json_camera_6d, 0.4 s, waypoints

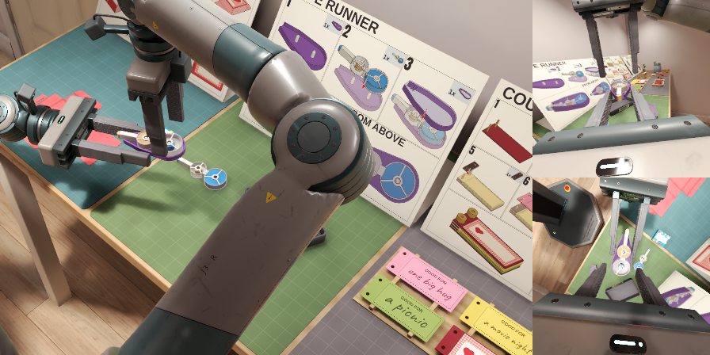R -157 -74 1103, -1 65 76, 25 -73 63, 68. L -195 -50 1146, 97 20 -15, -25 72 -65, 43. Base. Camera 999, 2 -65 -76
{"right": {"position": [-0.157, -0.074, 1.103], "rotation": [-0.968, -0.200, 0.154, 0.251, -0.732, 0.633], "gripper": 0.068}, "left": {"position": [-0.195, -0.050, 1.146], "rotation": [0.022, -0.665, -0.747, -0.248, 0.720, -0.648], "gripper": 0.043}, "base": [0.000, 0.000, 0.000]}

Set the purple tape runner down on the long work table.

{"right": {"position": [-0.158, -0.055, 1.125], "rotation": [-0.966, -0.200, 0.161, 0.257, -0.735, 0.628], "gripper": 0.068}, "left": {"position": [-0.195, -0.050, 1.146], "rotation": [0.022, -0.664, -0.747, -0.248, 0.720, -0.648], "gripper": 0.033}, "base": [0.000, 0.000, 0.000]}
